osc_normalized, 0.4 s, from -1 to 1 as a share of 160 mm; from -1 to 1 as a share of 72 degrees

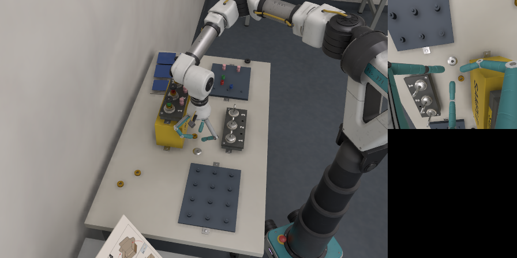R 415 -330 66, -1 0 -100, 37 -93 0, 39, tips 0 -26 167, 23 12 167, -22 13 168. Base. Camera 743 461 1063, -25 -63 -74, -94 35 2

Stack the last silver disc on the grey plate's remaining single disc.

[0.003, 0.006, -0.192, 0.000, -0.001, 0.006, 0.56, 0.000, 0.000, 0.000, 0.000, 0.000, 0.000, 0.000, 0.000, 0.000, 0.000, 0.000, 0.000]
